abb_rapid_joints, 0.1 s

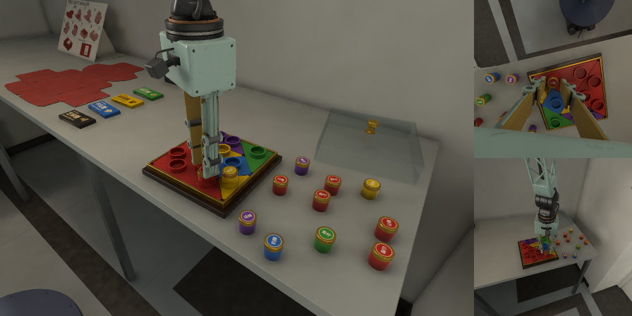R joints 40 37 121 0 21 -20, 526 -415 912, 0 0 -100, 34 94 0, 42. Torso joints 155. Base. Camera 203 -745 1236, 65 50 -57, 61 -79 1
MoveAbsJ [39.9,37.4,121.0,-0.2,21.2,-19.7], vmax, fine, tool0;
g_MoveTo 42.0;
Set_torso [154.8];
Set_base [0.0,0.0,0.0];

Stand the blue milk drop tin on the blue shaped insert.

MoveAbsJ [40.2,36.7,120.5,-0.1,22.7,-20.0], vmax, fine, tool0;
Set_base [-0.1,0.0,0.0];
